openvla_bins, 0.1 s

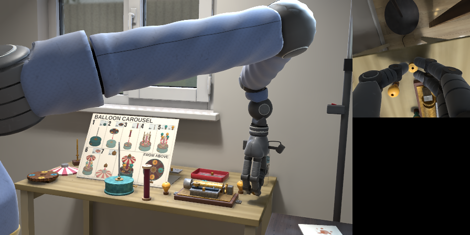R 259 230 1321, -3 99 15, -55 11 -82, 9, tips 0 -17 176, 15 14 177, -15 16 178. Camera 446, 2 -99 -14

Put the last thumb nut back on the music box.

128 128 128 128 128 128 0 128 128 128 128 128 128 128 128 128
